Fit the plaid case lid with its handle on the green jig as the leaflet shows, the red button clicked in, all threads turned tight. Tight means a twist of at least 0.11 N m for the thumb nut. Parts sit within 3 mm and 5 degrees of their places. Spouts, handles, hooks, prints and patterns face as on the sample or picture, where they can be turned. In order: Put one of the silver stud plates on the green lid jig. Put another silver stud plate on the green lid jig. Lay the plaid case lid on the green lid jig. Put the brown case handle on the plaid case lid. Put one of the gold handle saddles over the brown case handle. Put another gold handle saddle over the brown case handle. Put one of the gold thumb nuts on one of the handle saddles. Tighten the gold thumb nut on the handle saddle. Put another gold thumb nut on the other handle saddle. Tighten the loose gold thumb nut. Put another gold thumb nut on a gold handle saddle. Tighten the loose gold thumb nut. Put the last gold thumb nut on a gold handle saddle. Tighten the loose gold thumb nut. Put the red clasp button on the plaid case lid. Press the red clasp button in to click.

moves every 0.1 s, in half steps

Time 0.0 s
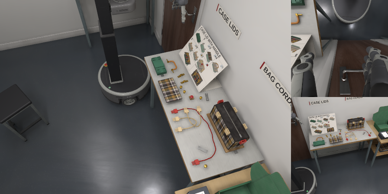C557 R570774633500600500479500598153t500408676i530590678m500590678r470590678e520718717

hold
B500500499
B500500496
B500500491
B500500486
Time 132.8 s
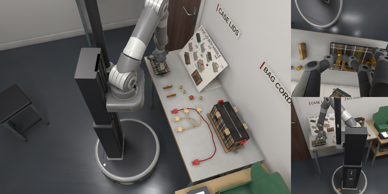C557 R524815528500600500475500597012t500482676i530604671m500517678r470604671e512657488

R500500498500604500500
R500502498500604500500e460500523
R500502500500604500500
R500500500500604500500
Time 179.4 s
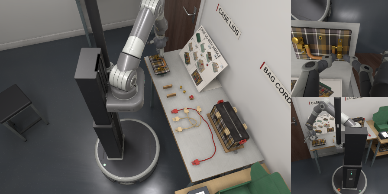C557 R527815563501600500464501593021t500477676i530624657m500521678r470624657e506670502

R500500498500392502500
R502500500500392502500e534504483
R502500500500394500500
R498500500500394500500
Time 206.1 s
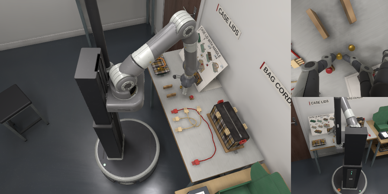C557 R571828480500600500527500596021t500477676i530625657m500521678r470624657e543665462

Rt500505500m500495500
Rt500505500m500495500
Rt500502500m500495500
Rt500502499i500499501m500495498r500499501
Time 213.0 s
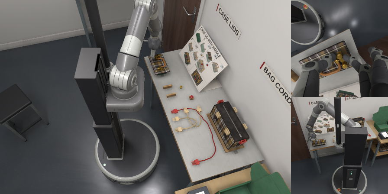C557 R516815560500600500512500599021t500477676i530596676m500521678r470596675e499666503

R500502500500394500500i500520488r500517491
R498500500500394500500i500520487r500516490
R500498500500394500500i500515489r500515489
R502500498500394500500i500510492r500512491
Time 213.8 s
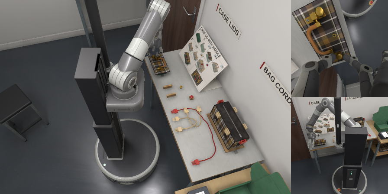C557 R516815559500600500400500505021t500477676i530624657m500521678r470624657e516670496

R500500500500394500500
R500500500500394500500
R500500498500396500500
R500502500500396500500
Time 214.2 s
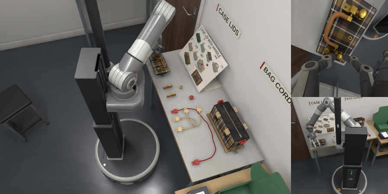C557 R516815559500600500428500430021t500477676i530624657m500521678r470625657e522672494

R500504500500402500500
R500504500500440500500
R500500500500480500500
hold
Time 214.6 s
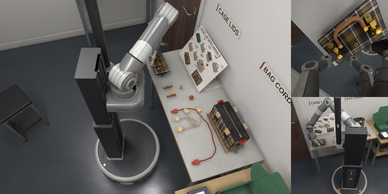C557 R516816560500600500459500409021t500477676i530624657m500521678r470625657e526675492

hold
Rt500504500m500495500
Rt500505500m500494500
Rt500505500m500494500
Rt500505500m500499499
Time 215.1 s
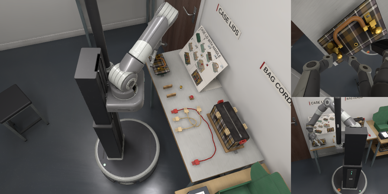C557 R516815560500600500459500409015t500481676i530624657m500519679r470625657e526675492

Rt500502499i500499501m500494498r500499501
Rt500505498i500495504m500490496r500494505
Ri500493506m500488496r500493506
Rt500506498i500492506r500492506
R500500500500508500500i500492506r500492506
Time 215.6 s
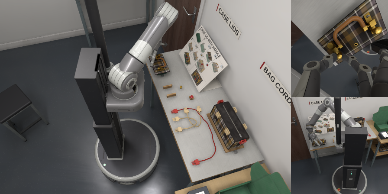C557 R516816559500600500458500409013t500481676i530617663m500517678r470617663e526675492

R500500500500544500500i500492506r500492506
R500500500500584500500i500492505r500492505
R500500500500602500500i500492505r500492505
R500500500500606500500i500492505r500492505
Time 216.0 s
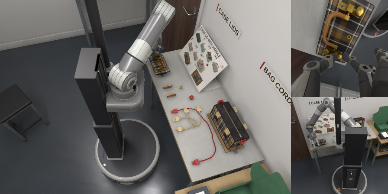C557 R516816560500600500412500452013t500481676i530607669m500517678r470607670e522673494

R500500500500608500500i500492504r500492505
R500500500500608500500i500492504r500492505
R500500500500608500500i500493504r500494503
R500500500500608500500e458488517
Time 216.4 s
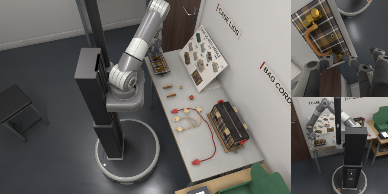C557 R516816560500600500406500533013t500481676i530598674m500517678r470598675e516670497

R500500500500608500500i500496502
R500500500500608500500r500498501
R500500498500608500500
R500500498500606500500
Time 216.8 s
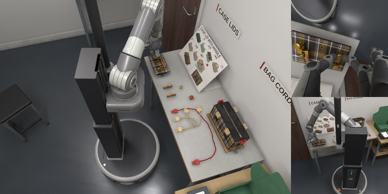C557 R516816559500600500462500592013t500481676i530595676m500517678r470596676e507668500

R500500500500606500500
R500500500500608500500
R500500500500608500500
R500500500500608500500
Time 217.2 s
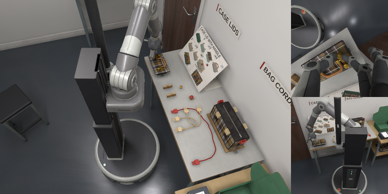C557 R516816560500600500543500590013t500481676i530595676m500517678r470596676e498667504

R500500500500608500500
R500500500500606500500
R500500500500606500500
R500498500500608500500
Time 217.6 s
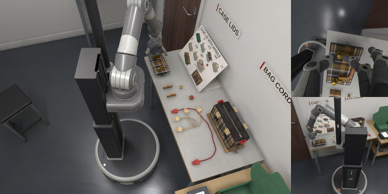C557 R516816559499600500596501528013t500481676i530595676m500517678r470596676e489667507

R500498500500608498500
R498500500500606498500e444510517
R498500500500606500500
R500500500500608500500
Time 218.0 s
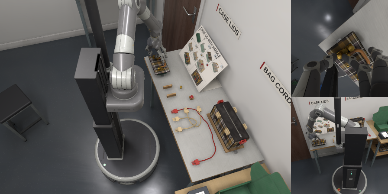C557 R516816559500600500585500448013t500481676i530595676m500517679r470596676e478669510

R500500500500608500500
R500500500500608498500
R500500500500606498500
R500500500500606500500
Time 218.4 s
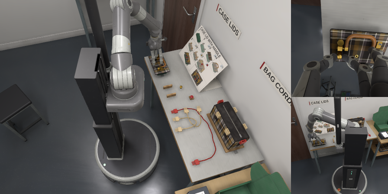C557 R516816559500600500518500402013t500481676i530595676m500517679r470596676e468674513

R500498500500608500500
R500500500500602498500
R500500500500566498500
hold
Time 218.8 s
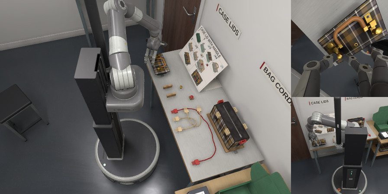C557 R516816559500600500459500409013t500481676i530595676m500517679r470596676e459679515

R500500500500502500500
hold
Rt500505498m500492497
R500498500t500502499m500497499
Rt500499500m500501500
R500498500t500498500m500502500
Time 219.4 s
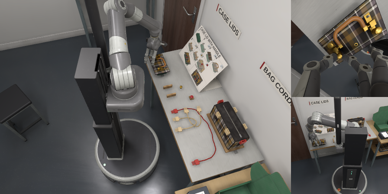C557 R516816559500600500459500409016t500480676i530595676m500519679r470596676e458679515

Rt500496500m500503500
Rt500496500m500503500
Ri500502499r500502499
Rt500499500i500514493r500515491
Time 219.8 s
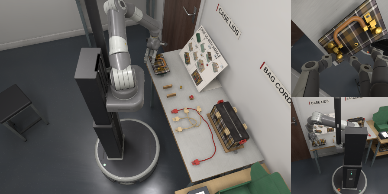C557 R516815560500600500459500409022t500476676i530596675m500522679r470597676e458679515

Ri500520489m500500499r500520488
R500498498i500517490m500499499r500521486e512492498
R500498498500496500500i500515489r500514490e518486496
R500498500500458500500i500511491r500509493
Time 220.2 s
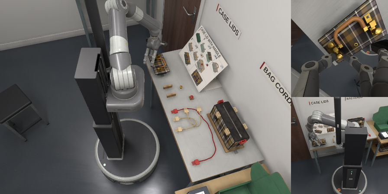C557 R516815559500600500464500407022t500476676i530618662m500521678r470620661e460677514

R500500500500416500500r500506495
R500498500500396502500i500504496
R502498498500392500500i500502498
R500498500500392500500
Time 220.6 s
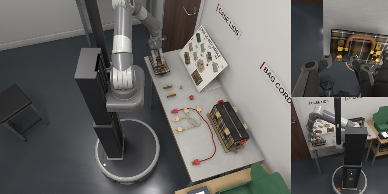C557 R516815559501600500542500409022t500476676i530624657m500521678r470624657e470672512

R498500500500392500500
R500500500500394500500i500501500
R502500498500394500500
R500498500500392502500
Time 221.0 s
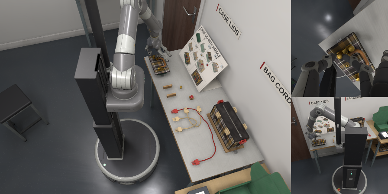C557 R516815560500600500596500471022t500476676i530626656m500521678r470624657e481668509

R500498498498394502500
R500500500500394500500
R500500500500392500500
R500500498500392500500
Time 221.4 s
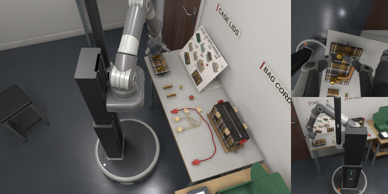C557 R516815560500600500586500552022t500476676i530625657m500521678r470624657e491666506

R500500498500394500500
R500500498500394500500
R500500500500394502500
R500500500498394502500
